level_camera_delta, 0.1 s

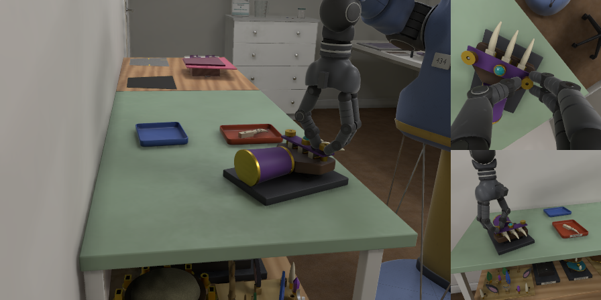R 218 304 898, 0 100 1, 79 1 -61, 13, tips 0 -19 176, 15 15 178, -15 17 178. Camera 1225, 1 34 94, 100 -3 0

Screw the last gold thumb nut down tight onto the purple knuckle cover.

R500499499500549500487t500508497i500495499m500492497
